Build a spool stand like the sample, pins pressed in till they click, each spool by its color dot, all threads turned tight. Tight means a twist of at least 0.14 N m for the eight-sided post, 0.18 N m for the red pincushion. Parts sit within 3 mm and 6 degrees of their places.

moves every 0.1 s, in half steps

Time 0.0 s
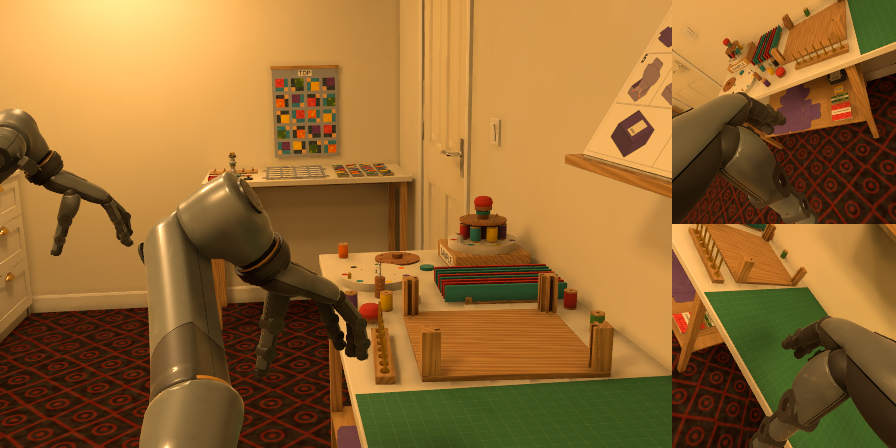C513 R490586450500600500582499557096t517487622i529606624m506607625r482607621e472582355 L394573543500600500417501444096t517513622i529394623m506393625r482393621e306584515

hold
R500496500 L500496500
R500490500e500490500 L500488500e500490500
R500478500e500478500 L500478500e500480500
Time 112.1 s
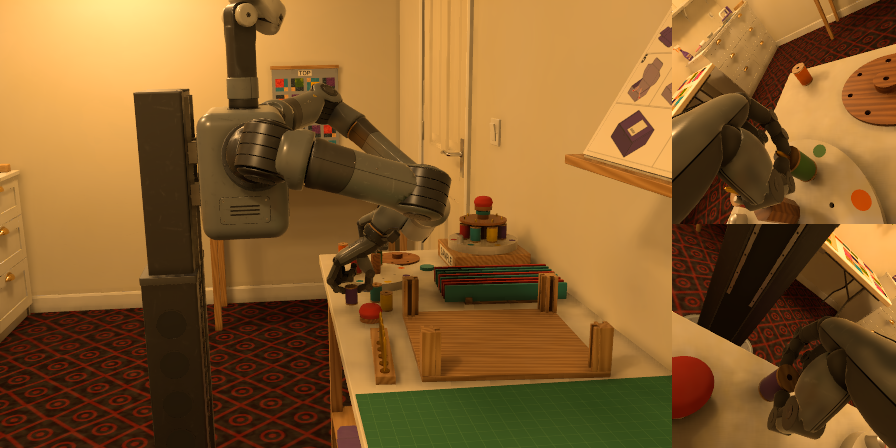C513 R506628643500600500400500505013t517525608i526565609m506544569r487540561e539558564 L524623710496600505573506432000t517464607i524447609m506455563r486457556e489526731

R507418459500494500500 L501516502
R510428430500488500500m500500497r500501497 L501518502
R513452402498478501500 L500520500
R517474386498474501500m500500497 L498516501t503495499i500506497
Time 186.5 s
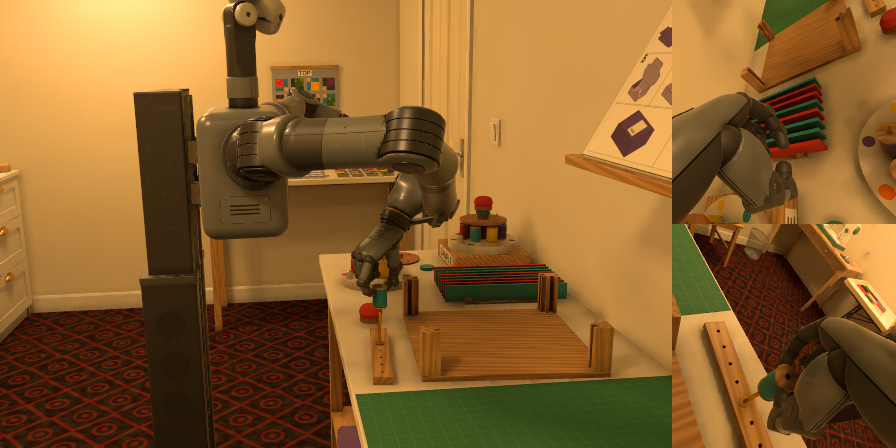C513 R519610580500600500420500439013t517525608i526565609m506545564r486542557e531530520 L563606704500600500454500589005t517469607i525439609m506456575r487459566e474529737

hold
R500502500498500501500
R500506500497500502500
R500512500497500502500
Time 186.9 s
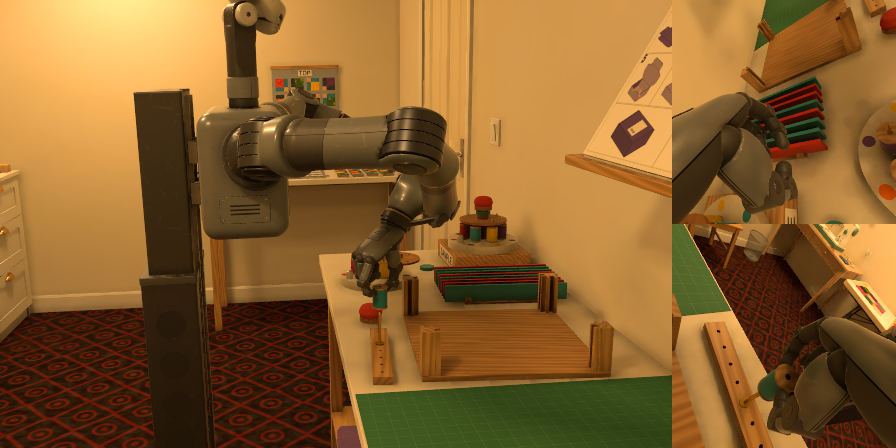C513 R519611580499600499420499439013t517525608i526565609m506545564r486542557e531530521 L563606704500600500454500589005t517469607i525439609m506456575r487459566e474529737

R500518500497500502500
R500528500
R499540498
R499552498
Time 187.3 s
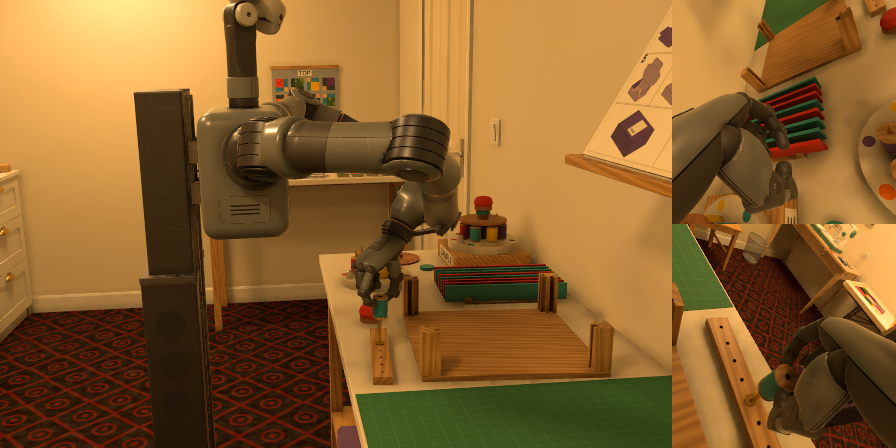C513 R519617580498600497420497440013t517525608i526565609m506545564r486542557e533534523 L563606704500600500454500589005t517469607i525439609m506456575r487459566e474529737

R499560498
R500556500
R500544500
R500524500
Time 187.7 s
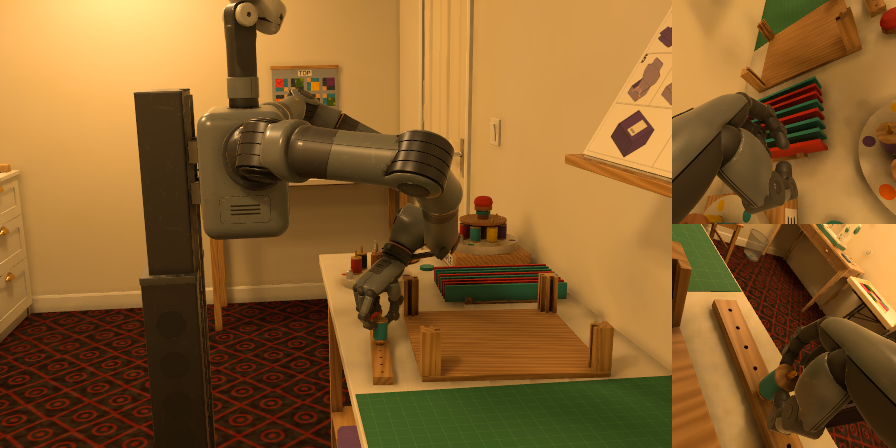C513 R519629580498600497420497440013t517525608i526565609m506545564r486542557e534540525 L563606704500600500454500589005t517469607i525439609m506456575r487459566e474529737

hold
hold
L500500500t500500502i500498502m500500501
Lt500506508i501489510m500499512
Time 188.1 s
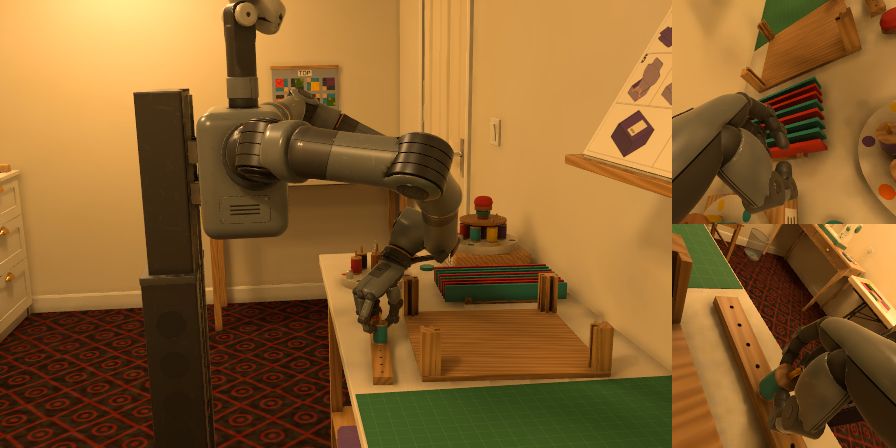C513 R519630580498600497420497439013t517526608i526565609m506545564r486542557e534541525 L563606704500600500454500589005t517469608i525439610m506456575r487459566e474529737

Lt499523516i502473516m500486534
Lt500533514i503463511m500456546
Lt501535506i503469503m500442535
Lt501523499i502485499m500459515
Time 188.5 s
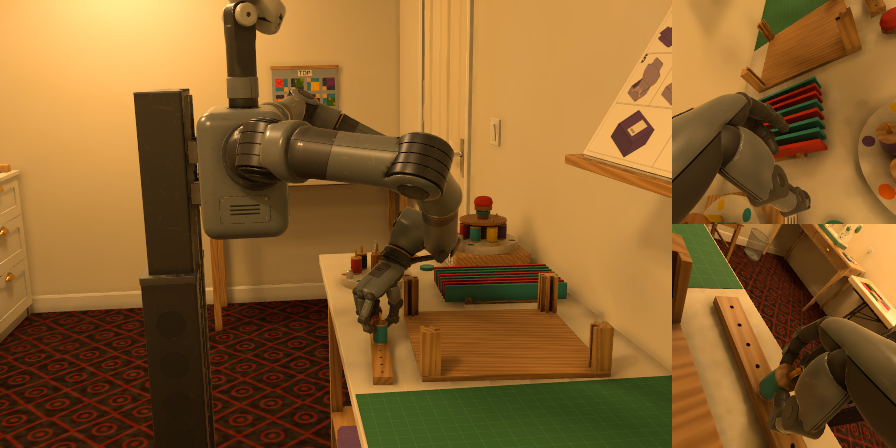C513 R519630580498600497420497439013t517526608i526565609m506545564r486542557e534541525 L563606704500600500454500589076t516502624i528401625m506418624r487459566e474529737

Li501493498m500475501
hold
hold
Rt501502499i500496498 Lt500494502i500505501m500507500
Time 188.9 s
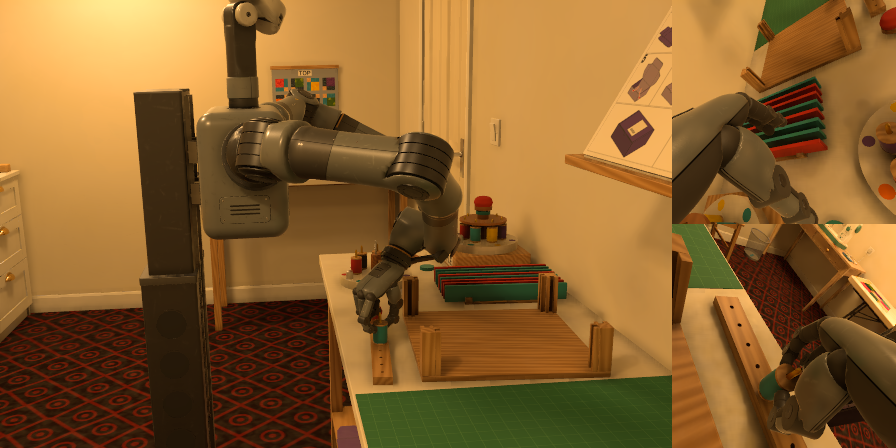C513 R519630580498600497420497439013t517526608i526565609m506545564r486542557e534541525 L563606704500600500454500589096t517512622i529396624m506394625r487459566e474529737

R500500500500498500500t500501500i500499500 Lt500489502i499510501m500512500
Rt500499500i500501500 Lt500489501i499510500m500512500
Rt500498500i500501500 Lt500488500i499507499m500511500
R499490498498500504500t500497500i500502500 Lt500490500i499506499m500512500
